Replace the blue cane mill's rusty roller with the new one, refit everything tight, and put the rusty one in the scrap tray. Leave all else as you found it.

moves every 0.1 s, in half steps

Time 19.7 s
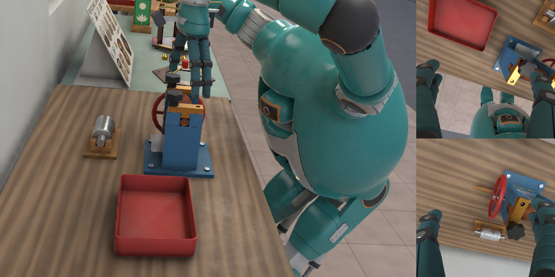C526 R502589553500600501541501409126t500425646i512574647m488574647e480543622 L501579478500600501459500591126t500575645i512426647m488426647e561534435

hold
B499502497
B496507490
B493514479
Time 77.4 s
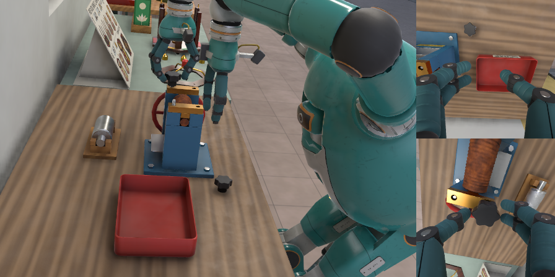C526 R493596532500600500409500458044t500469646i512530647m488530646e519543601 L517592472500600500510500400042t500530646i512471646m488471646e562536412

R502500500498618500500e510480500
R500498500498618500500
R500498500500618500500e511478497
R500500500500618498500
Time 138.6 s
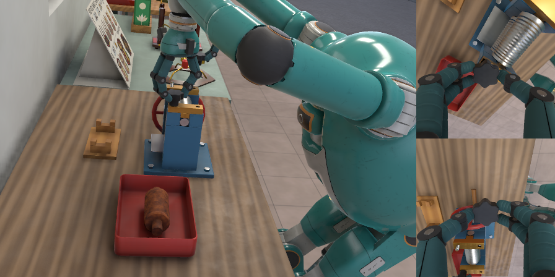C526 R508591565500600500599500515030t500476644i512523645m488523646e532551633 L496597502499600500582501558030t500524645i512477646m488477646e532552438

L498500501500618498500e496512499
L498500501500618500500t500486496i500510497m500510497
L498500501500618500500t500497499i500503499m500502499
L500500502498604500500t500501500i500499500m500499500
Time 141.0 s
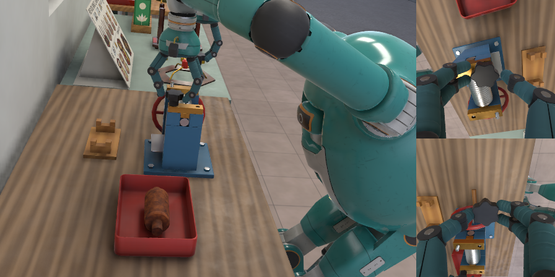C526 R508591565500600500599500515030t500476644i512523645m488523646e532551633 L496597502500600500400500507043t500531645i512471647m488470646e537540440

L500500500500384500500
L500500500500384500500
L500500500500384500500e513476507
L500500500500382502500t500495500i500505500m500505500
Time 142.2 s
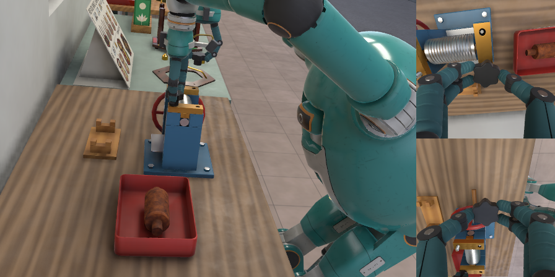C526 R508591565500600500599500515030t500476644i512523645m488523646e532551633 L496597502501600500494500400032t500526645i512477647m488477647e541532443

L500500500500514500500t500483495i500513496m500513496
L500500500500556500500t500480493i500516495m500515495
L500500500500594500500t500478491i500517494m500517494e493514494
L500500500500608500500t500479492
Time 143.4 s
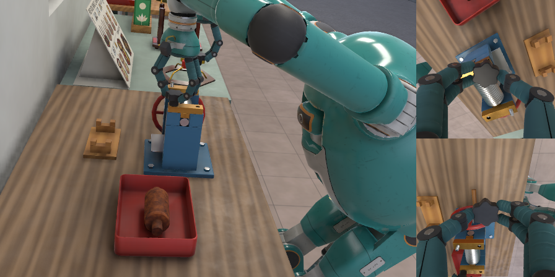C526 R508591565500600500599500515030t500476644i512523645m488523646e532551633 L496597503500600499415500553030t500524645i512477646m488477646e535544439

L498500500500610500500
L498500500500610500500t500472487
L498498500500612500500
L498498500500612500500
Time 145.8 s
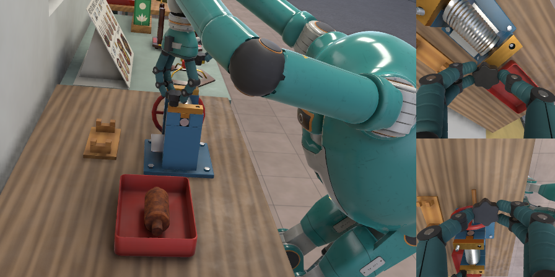C526 R508591565500600500599500515030t500476644i512523645m488523646e532551633 L496597503500600501574500433032t500527645i512479646m488476646e530557438

R492494482500488500500 L497492495t500504500i500493500m500494500
R483486461500474500500 L499484498t500508500i500489500m500492500
R471478433500452500500e462486435 L500472500i500489500
R462472412500434500500 L503462495500498500500t500503500i500494500e508474502
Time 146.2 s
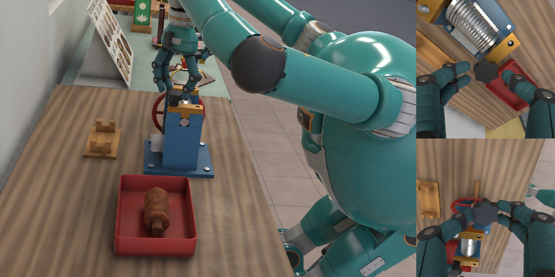C526 R504588557500600500594500535030t500476644i512523645m488523646e526549625 L496594502500600501574500433048t500534645i512469646m488469646e530556439

R457474397500422500500 L515450481500494500500i500499500e521454489
R457484397500424502500 L532446462500486500500i500501501e535452467
R464504413500442502500 L552454439500476500500e545468441
R474522438500462502500 L567468422500466500500e556484421
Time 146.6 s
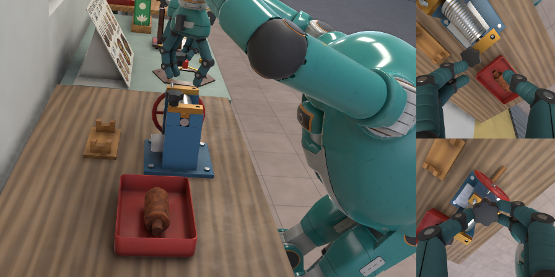C526 R494585536501600500563500577030t500476644i512523645m488523646e517549603 L502583494500600500581500441049t500534645i512467647m488468646e537547432

R487532470500482502500 L572482415500458500500e566492413
R496532493498494500500 L573492413500456498500e572498417
R500518500 L569496420500462498500e574502423
L558500430500470498500e569504439
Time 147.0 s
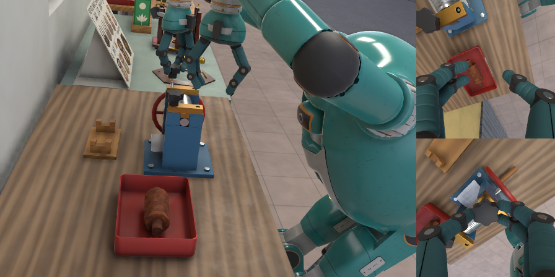C526 R493591532501600500556500583030t500476644i512523645m488523646e515552600 L516580477499600501594501466049t500534645i512468647m488468646e553546413

R500500500 L541502448500478498500
L526502469500488498500
L511502488498496500500
hold
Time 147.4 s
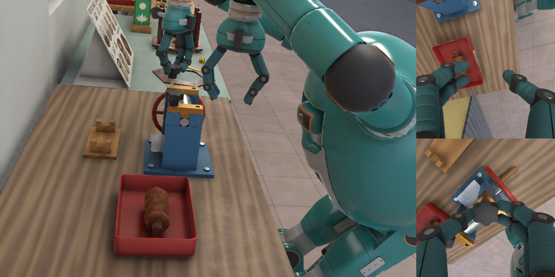C526 R493591532501600499556500583030t500476644i512523645m488523646e515552600 L524581467499600501598501479049t500534645i512468647m488468646e561547407

hold
hold
R500506500
R498514500
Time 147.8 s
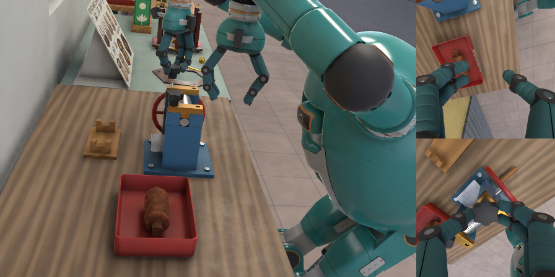C526 R493592532501600499556500583030t500476644i512523645m488523646e515552600 L524581467500600500598500479049t500534645i512468647m488468646e561547407

R498518500
R500516498
R500512498
R500514500
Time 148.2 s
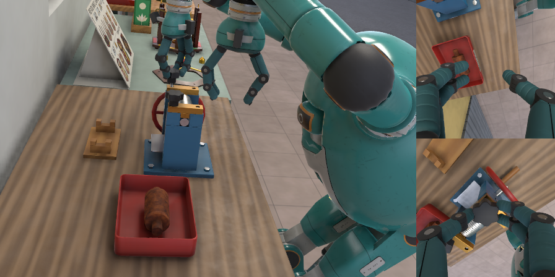C526 R492594532500600499556500583030t500476644i512523645m488523646e515554601 L524581467500600500598500479049t500534645i512468647m488468646e561547407

R500514500
R500514500 L498500500
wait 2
R500502500
R500492500
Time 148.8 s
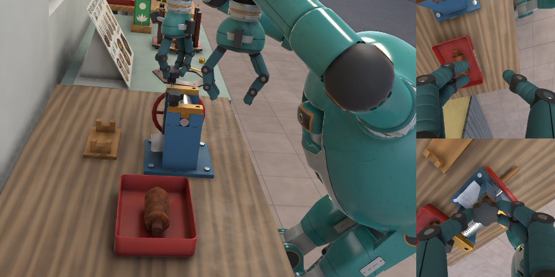C526 R492594532501600499556500583030t500476645i512523645m488523646e515554601 L524581467500600500598500479049t500534645i512468647m488468646e561547407

R500486500
R500484500
R500490500
R500496500
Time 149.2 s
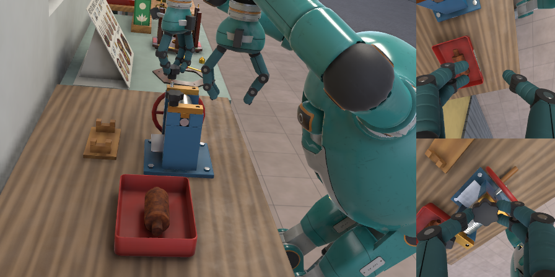C526 R492592532501600499556500583030t500476645i512523645m488523646e515553600 L524581467500600500598500479049t500534645i512468647m488468646e561547407

hold
hold
R502506500
R502512499
R500516500
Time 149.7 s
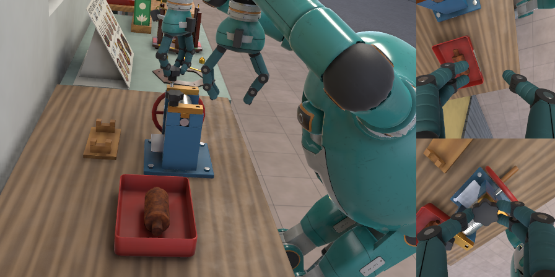C526 R493593532501600499556500583030t500476645i512523645m488523646e515553600 L524581467500600500598500479049t500534645i512468647m488468646e561547407

R500516500
R500514500
R498512500
hold
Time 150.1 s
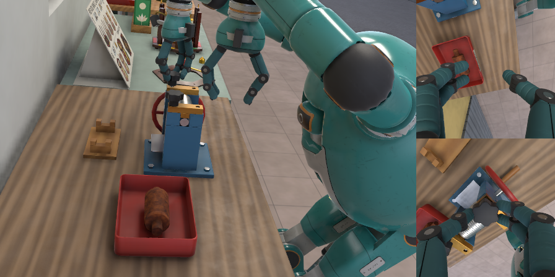C526 R493596532501600500556500583030t500476645i512523645m488523646e514555601 L524581467500600500598500479049t500534645i512468647m488468646e561547407

hold
hold
R498502500500550500500
R498500500500600500500e506482501
R498500500500618500500
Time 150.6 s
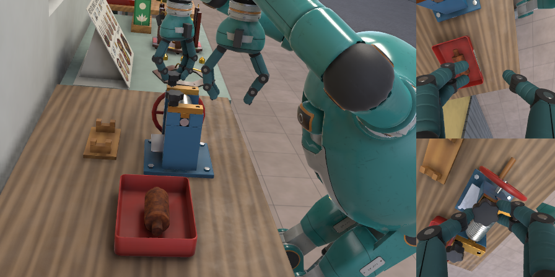C526 R493596532500600499582500558030t500476645i512523645m488523646e515553601 L524581467500600500598500479049t500534645i512468647m488468646e561547407

R498500501500620500500
R498500501500620500500e507482504
R498500501500620500500
R498500501500620498500e508478500
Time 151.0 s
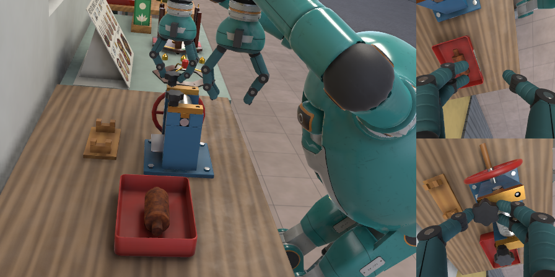C526 R493596532499600499598500482030t500476645i512523645m488523646e516550602 L524581467500600500598500479049t500534645i512468647m488468646e561547407

R498500501500618498500
R500500502500618500500
R500500502500620500500e510480502
R500500502500620498500
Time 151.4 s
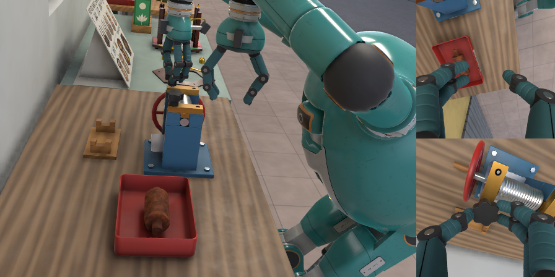C526 R493596532499600500538500407030t500476645i512523645m488523646e518546601 L524581467500600500598500479049t500534645i512468647m488468646e561547407

R500500502500620498500e509480498
R501500502500618500500
R501500502500618500500e510480500
R501500502498618500500
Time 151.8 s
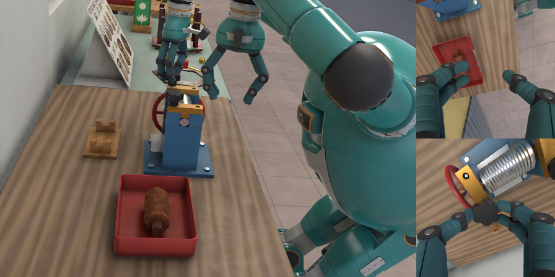C526 R493596532500600501451500413030t500476645i512523645m488523646e520541601 L524581467500600500598500479049t500534645i512468647m488468646e561547407

R502500500498618500500e513476499
R502500500499620498500
R502500500500620498500
R504500501500618500500e514476495
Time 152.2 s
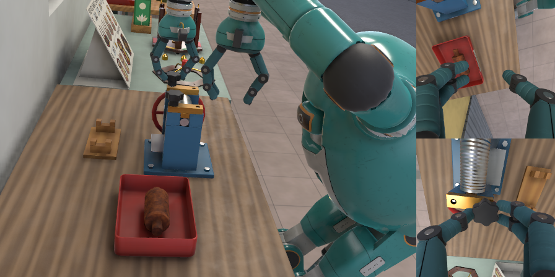C526 R493596532501600501401501484030t500476645i512523645m488523646e522537600 L524581467500600500598500479049t500534645i512468647m488468646e561547407

R504500501500618500500
R504500501498620500500e514476495
R502500500498620500500
R502500499500618500500e517472490
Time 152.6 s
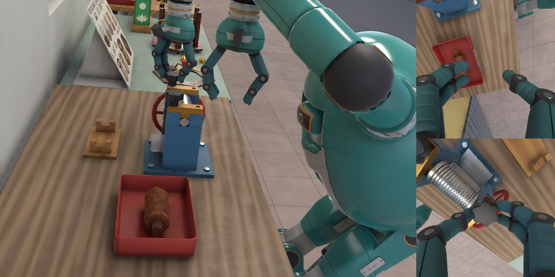C526 R493596532500600500419500559030t500476645i512523645m488523646e525532599 L524581467500600500598500479049t500534645i512468647m488468646e561547407

R502500499500618498500t500523491i500481494m500481494
R502500499500620500500t500508498i500493499m500493499
R502500500500610500500t500499500i500501500m500501500e519474490
R502502500498568500500t500498500i500502500m500502500
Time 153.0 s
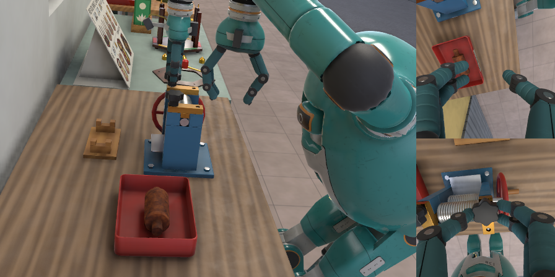C526 R493596532500600500503500600032t500474645i512524646m488523646e529526596 L524581467500600500598500479049t500534645i512468647m488468646e561547407

R502502500500518500500t500498500i500503500m500503500
R500500500500456500500t500497500i500503500m500503500
R500500500500406500500m500503500
R498500501500386500500e475540519
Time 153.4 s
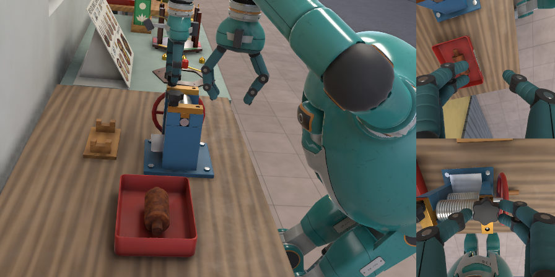C526 R494596532501600500489500599038t500472645i512527646m488526646e527528598 L524581467500600500598500479049t500534645i512468647m488468646e561547407

R498500501500382502500
R498500500500382502500m500501500
R500500500500384500500t500499500i500501500m500502500e486522505
R500500500500382500500i500502500
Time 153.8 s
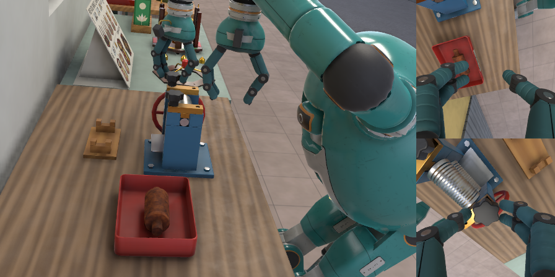C526 R493596532500600500411500545041t500471645i512528646m488528646e523536600 L524581467500600500598501479049t500534645i512468647m488468646e561547407

R498500500500382502500t500499500
R500502500500382502500t500499500e489520503
R500500500500382500500
R500500500500382500500
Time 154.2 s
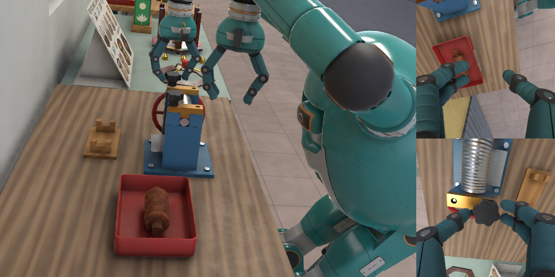C526 R493596532500600499409500459043t500470645i512529646m488529646e520540601 L524581467500600500598501479049t500534645i512468647m488468646e561547407

R500502500500382500500e492518500
R498500500500382502500
R500500500501382502500e496508499
R500500498502382500500
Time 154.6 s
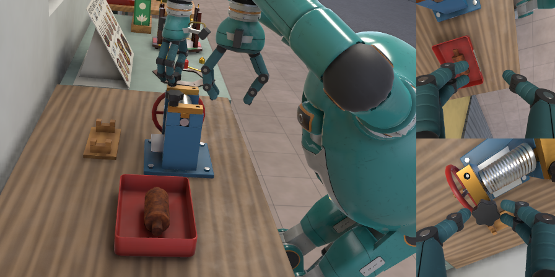C526 R493596532500600500464500407043t500469645i512529646m488529646e519544602 L524581467500600500598500479049t500534645i512468647m488468646e561547407

R500500498500382500500e493514496
R498502500500382500500
R500500502500382502500e494514501
R500500500500382502500
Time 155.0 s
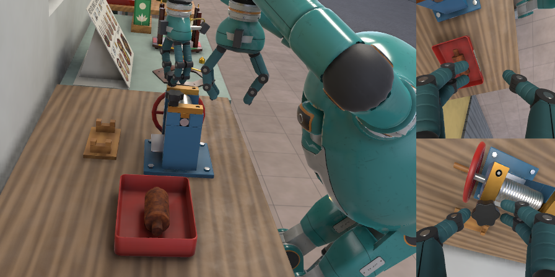C526 R493596532500600500550500413043t500469645i512529646m488529646e517548601 L524581467500600500598500479049t500534645i512468647m488468646e561547407

R500500500500382500500
R500500500502382500500e493516496
R498500500500382502500t500504500i500497500m500496500
R500500500500382500500i500496500e496514501
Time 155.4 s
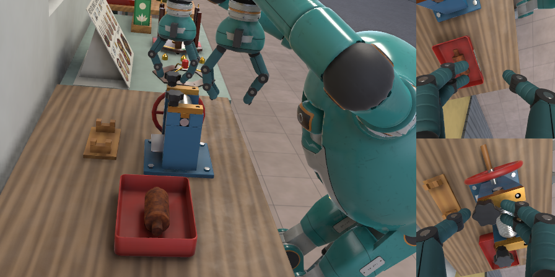C526 R493596532500600500600500495042t500470645i512529646m488529646e515552601 L524581467500600500598501479049t500534645i512468647m488468646e561547407

R500502500500390500500t500504500m500496500
R500500498500432502500t500504500i500496500m500496500
R500500500t500504500m500501500
Rt500499500i500500501
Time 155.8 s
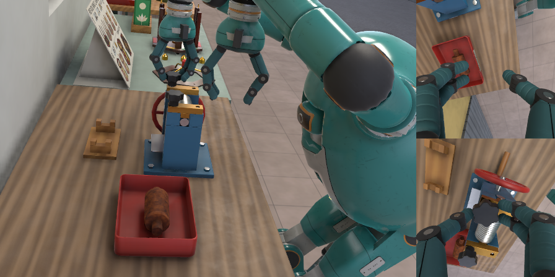C526 R493596532499600500589501546034t500474645i512525646m488526646e515554601 L524581467500600500598500479049t500534645i512468647m488468646e561547407

R500500502500508500500t500511497i500492498m500491498
R500500500500550498500t500523491i500483495m500481495
R500500500500594498500t500532485i500476491m500475491e506482499
R500500500500614500500t500529486i500478492
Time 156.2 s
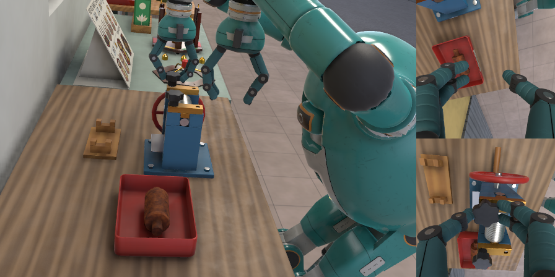C526 R492596532500600500599500512030t500477645i512524646m488524646e515552601 L524581467500600500598500479049t500534645i512468647m488468646e561547407

R502500500500618500500t500528487m500476492
R502498500500618500500t500527488m500477492e506482499
R500498500500618498500t500526489i500479493m500478493
R500498500500618500500i500480493e508480500
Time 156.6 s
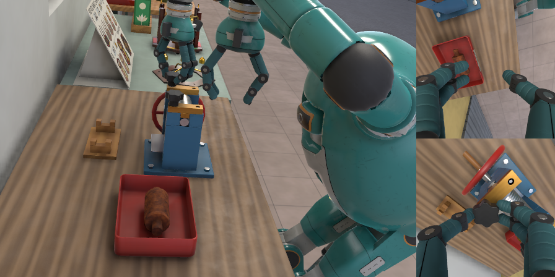C526 R493596532500600501572500430030t500477644i512524646m488524646e516549601 L524581467500600500598500479049t500534645i512468647m488468646e561547407

R500498500500618500500t500525490m500479493
R500498498500620500500i500481494e510478500
R500500500500620500500t500524490
R500498500498618500500m500480493e510478500
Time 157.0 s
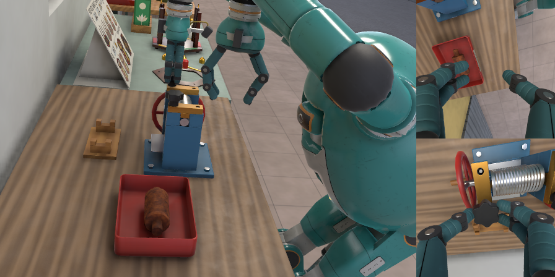C526 R493596532500600500490500400030t500477645i512523646m488524646e518545601 L524581467500600500598500479049t500534645i512468647m488468646e560547407

R500498500498618500500i500482494
R500500500500618500500
R500498500500618498500e511476497
R500498500500618498500t500523491
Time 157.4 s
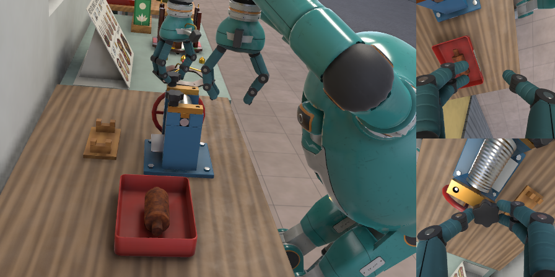C526 R493596532500600500417500445030t500477645i512524646m488524646e521540601 L524581467500600500598500479049t500534645i512468647m488468646e561547407

R500500500500618500500
R500500500498618500500e513476497
R500498502498618500500
R501498502500620500500
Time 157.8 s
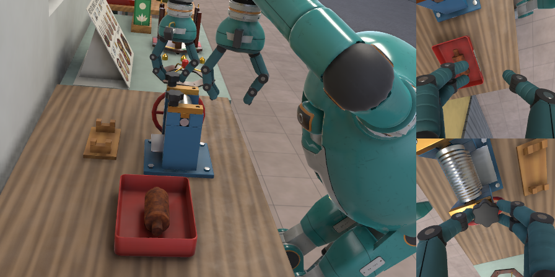C526 R493597532500600499402500519030t500476645i512523646m488524646e523535600 L524581467500600500598500479049t500534645i512468647m488468646e561547407

R501500502500618498500e515476491
R501500502500618498500
R501498502500618500500t500517494i500487496m500486496
R501500502500620500500t500506498i500496499m500495499e517472490
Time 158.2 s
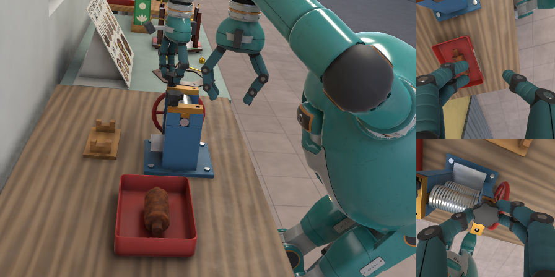C526 R493597532500600500453500588030t500476645i512523646m488524646e526530598 L524581467500600500598500479049t500534645i512468647m488468646e560547407

R502500500500610500500t500499500i500501500m500501500
R502500500500568500500t500499500i500502500m500502500
R502500500500524500500t500498500i500504500m500503500
R500500502500504500500t500497500i500504500m500504500
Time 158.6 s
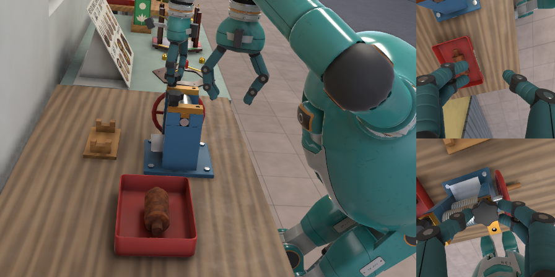C526 R493597532499600500516500599036t500473645i512526646m488526646e528527597 L524581467500600500598500479049t500534645i512468647m488468646e561547407

R500500502m500503500
hold
hold
R500500500500450500500t500499500i500501500m500501500
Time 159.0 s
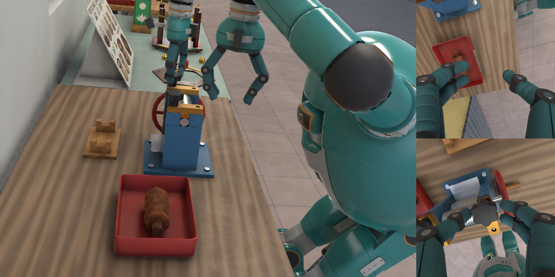C526 R493597532499600500516500599041t500471645i512528646m488529646e528527597 L524581467500600500598500479049t500534645i512468647m488468646e561547407

R500500500500400500500t500498500e487520509
R498500501500384500500i500501500
R498500500500382500500
R498500500500382500500e484524506
